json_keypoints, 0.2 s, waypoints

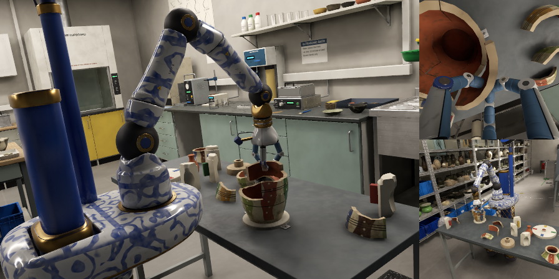R 492 -15 147, 7 9 -99, 80 60 11, 7, tips 0 -18 133, 6 5 131, -7 5 131. Base. Camera -279 -873 499, 53 82 -20, 82 -56 -13
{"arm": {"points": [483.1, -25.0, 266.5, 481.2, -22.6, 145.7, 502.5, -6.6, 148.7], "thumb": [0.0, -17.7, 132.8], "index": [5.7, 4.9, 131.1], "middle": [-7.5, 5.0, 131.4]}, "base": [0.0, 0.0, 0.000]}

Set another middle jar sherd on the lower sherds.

{"arm": {"points": [481.0, -26.3, 262.3, 481.1, -22.1, 141.9, 497.0, -10.2, 144.0], "thumb": [0.0, -5.6, 124.7], "index": [4.7, -4.5, 127.4], "middle": [-3.6, -4.3, 124.8]}, "base": [0.0, -0.5, 0.000]}
